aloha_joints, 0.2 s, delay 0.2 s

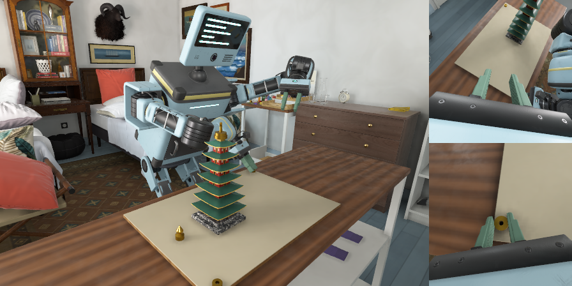R joints 112 -1 -106 120 -146 94 108, 397 91 28, 65 20 -74, 29 -96 0, 26. L joints 144 49 -91 103 -60 62 -15, 532 122 314, 23 -63 -74, -94 -35 0, 37. Torso joints 362. Base. Camera 1113 -774 477, -72 64 -29, 66 75 2
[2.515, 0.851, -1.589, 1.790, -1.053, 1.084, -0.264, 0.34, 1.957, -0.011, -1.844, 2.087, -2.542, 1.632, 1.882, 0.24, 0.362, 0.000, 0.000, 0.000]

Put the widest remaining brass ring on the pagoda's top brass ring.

[2.515, 0.852, -1.589, 1.790, -1.053, 1.084, -0.263, 0.34, 2.006, 0.003, -1.791, 2.119, -2.473, 1.649, 1.869, 0.18, 0.362, 0.000, 0.000, 0.000]
